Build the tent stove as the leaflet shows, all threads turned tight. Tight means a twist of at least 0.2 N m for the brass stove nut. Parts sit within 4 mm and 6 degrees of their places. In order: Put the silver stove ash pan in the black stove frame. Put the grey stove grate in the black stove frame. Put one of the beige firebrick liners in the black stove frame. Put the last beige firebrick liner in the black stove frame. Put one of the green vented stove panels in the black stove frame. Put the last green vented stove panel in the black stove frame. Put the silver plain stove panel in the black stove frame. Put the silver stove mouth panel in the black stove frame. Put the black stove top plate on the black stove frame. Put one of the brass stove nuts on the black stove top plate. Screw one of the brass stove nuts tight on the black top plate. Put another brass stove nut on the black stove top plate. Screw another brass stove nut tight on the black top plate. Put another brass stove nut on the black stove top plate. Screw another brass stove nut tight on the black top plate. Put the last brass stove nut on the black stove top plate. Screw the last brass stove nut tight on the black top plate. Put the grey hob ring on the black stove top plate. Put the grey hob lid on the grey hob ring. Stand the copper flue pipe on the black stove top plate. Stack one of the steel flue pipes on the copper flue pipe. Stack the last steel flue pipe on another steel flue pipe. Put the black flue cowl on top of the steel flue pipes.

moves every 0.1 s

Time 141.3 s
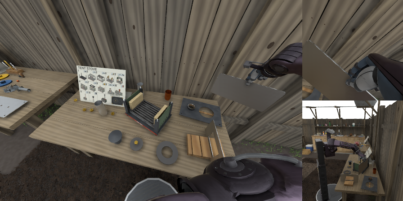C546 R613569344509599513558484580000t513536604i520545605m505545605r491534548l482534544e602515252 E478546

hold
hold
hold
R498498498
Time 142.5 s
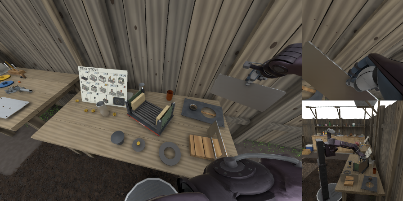C546 R612569343509599514558484580000t513536604i520545605m505545605r491535547l482535543e603515252 E478546

B527531500
B532537500
B537542500
B541546500
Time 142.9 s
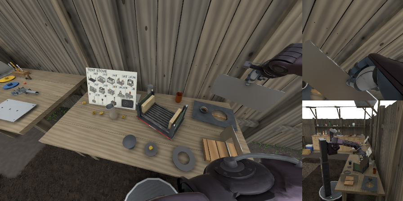C546 R612569343509599514558484580000t513536604i520545605m505545605r491535547l482535543e602515252 E478546

B544550500
B546552500
B546553500
B547554500
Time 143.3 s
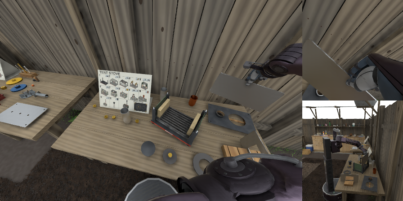C546 R612569343509599513558484580000t513536604i520545605m505545605r491535547l482535543e606515251 E478546

B548555500
B547553500
B544550500
B542547500
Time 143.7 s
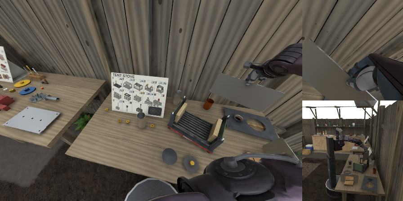C546 R613569343509599513558484580000t513536604i520545605m505545605r491535547l482535543e606515251 E478546

B538543500
B534539500
B528533500
B523526500
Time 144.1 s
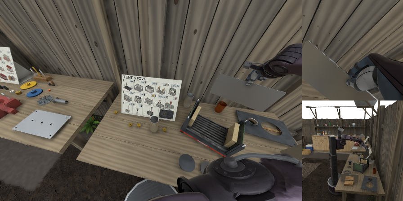C546 R613569343510599513558484580000t513536604i520545605m505545605r491535547l482535543e605515251 E478546

B517520499
B511513499
B505506500
hold
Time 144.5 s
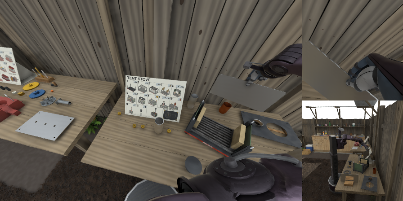C546 R613569343509599513558484580000t513536604i520545605m505545605r491535547l482535543e603515252 E478546

hold
hold
hold
hold
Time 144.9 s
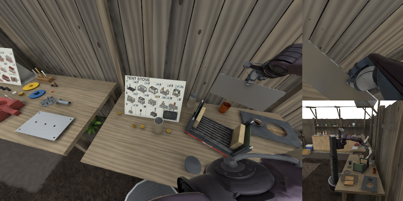C546 R612569343509599513558484580000t513536604i520545605m505545605r491535547l482535543e602515252 E478546

hold
hold
E499500
E484500
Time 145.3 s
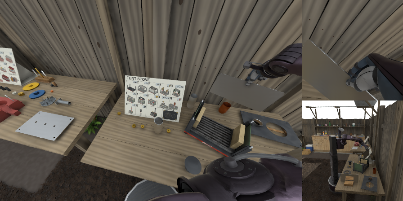C546 R612569344509599513558484580000t513536604i520545605m505545605r491535547l482535543e602515252 E478546

E455500
E423500
E402500
E402500
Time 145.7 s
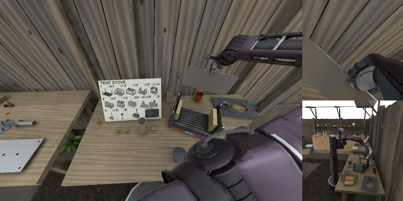C546 R572569372505599516531484594000t513536604i520545605m505545605r491535547l482535543e590515282 E461546

E425500
hold
hold
hold
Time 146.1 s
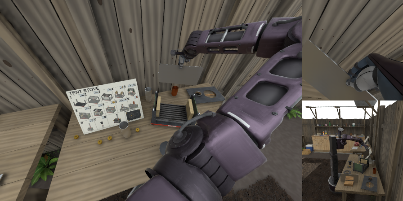C546 R542569383502599516512484598000t513536604i520545605m505545605r491535547l482535543e578515299 E449546

hold
hold
hold
Rt505537475m498479485r500501500
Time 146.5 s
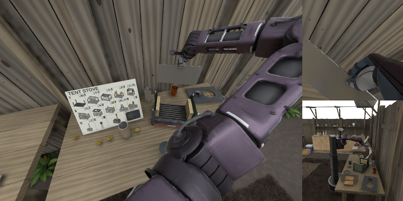C546 R542569383501599516512484598000t513536604i520545605m505545605r491535547l482535543e577515299 E449546

R499501498
R498509498
R498520498500500499500
R498530498500499498500
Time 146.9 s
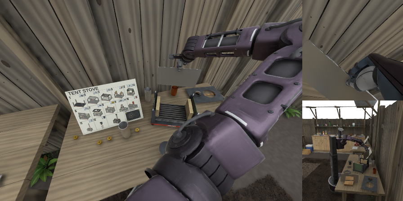C546 R542575383502599516512484598000t513536604i520545605m505545605r492536547l482535543e578516300 E449546

R498534498
R498533498500499498500
R498526498
R498518498
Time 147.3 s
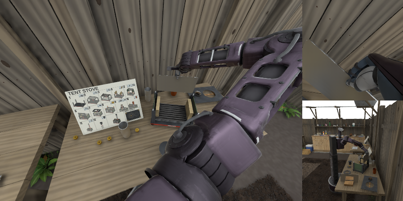C546 R541588383504599516510484598000t513536604i520545605m505545605r492536547l482535543e578522304 E449546

R499509498
R499502498
hold
hold
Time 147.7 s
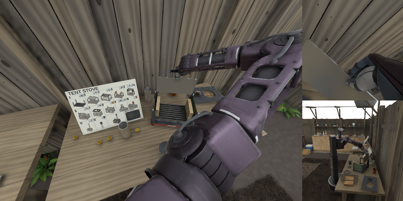C546 R541590383504599516510484598000t513536604i520545605m505545605r492536547l482535543e578523305 E449546

hold
hold
hold
R500496499
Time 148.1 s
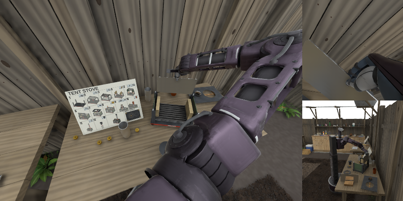C546 R541590383504599516510484598000t513536604i520545605m505545605r492536547l482535543e578523305 E449546

hold
hold
hold
hold
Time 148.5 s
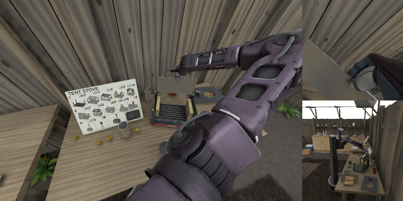C546 R541590383504599516510484598000t513536604i520545605m505545605r492536547l482535543e578523305 E449546

R499500498
R499502498
R499503498
R500501499
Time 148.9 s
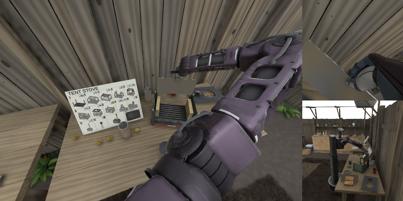C546 R541592383504599516510484598000t513536604i520545605m505545605r492536547l482535543e578524306 E449546

R499500499
R499500499
R499502498
R499503498
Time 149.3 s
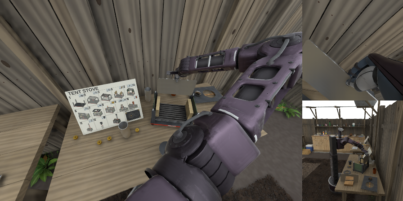C546 R541593383504599516510484598000t513536604i520545605m505545605r492536547l482535543e578525306 E449546

R499503498
R499501498
hold
hold
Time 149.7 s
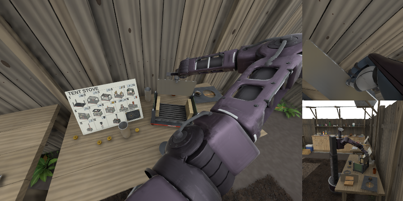C546 R541595383504599516510484598000t513536604i520545605m505545605r492536547l482535543e578525306 E449546

R499497499
hold
hold
R499505498
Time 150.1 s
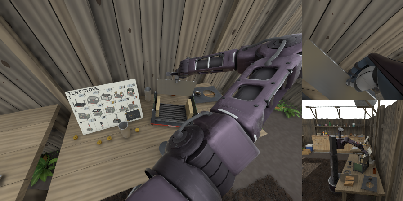C546 R541595383504599516510484598000t513536604i520545605m505545605r492536547l482535543e578526307 E449546

R499515498
R499527498
R500534499
R499539499
